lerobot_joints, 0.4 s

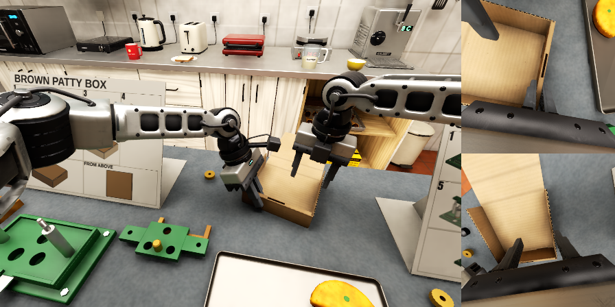R joints 101 31 -108 84 -77 76 71, 508 -140 80, 1 6 -100, -36 -93 -6, 63. L joints 89 17 -104 75 -62 61 -64, 470 -26 29, -17 -44 -88, -93 37 0, 8. Torso joints 402. Base. Camera 126 9 428, 79 8 -61, 10 -99 0
{"right_j1.pos": 101.0, "right_j2.pos": 31.1, "right_j3.pos": -108.1, "right_j4.pos": 84.1, "right_j5.pos": -77.1, "right_j6.pos": 75.8, "right_j7.pos": 71.4, "right_grip.pos": 57, "left_j1.pos": 88.8, "left_j2.pos": 17.0, "left_j3.pos": -104.3, "left_j4.pos": 75.0, "left_j5.pos": -61.5, "left_j6.pos": 60.7, "left_j7.pos": -63.7, "left_grip.pos": 8, "t1.pos": 401.6, "forward.pos": 0.0, "left.pos": 0.0, "turn_left.pos": 0.0}

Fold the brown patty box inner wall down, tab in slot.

{"right_j1.pos": 103.3, "right_j2.pos": 36.2, "right_j3.pos": -110.3, "right_j4.pos": 102.7, "right_j5.pos": -81.1, "right_j6.pos": 68.6, "right_j7.pos": 84.6, "right_grip.pos": 10, "left_j1.pos": 88.8, "left_j2.pos": 16.9, "left_j3.pos": -104.4, "left_j4.pos": 75.0, "left_j5.pos": -61.6, "left_j6.pos": 60.7, "left_j7.pos": -63.6, "left_grip.pos": 4, "t1.pos": 401.4, "forward.pos": 0.1, "left.pos": 0.0, "turn_left.pos": 0.0}
